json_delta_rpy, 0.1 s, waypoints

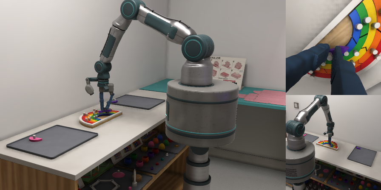R 552 -240 826, -1 1 -100, 98 17 0, 10. Base. Camera 114 1530 1332, 11 -97 -23, -99 -12 2

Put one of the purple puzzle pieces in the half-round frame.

{"arm": {"position": {"x": -1.2, "y": 0.3, "z": -14.8}, "rotation": {"roll": -0.2, "pitch": -0.1, "yaw": 0.1}, "grip": 0.09}, "base": {"forward": 0.1, "left": 0.0, "turn_left": 0.0}}
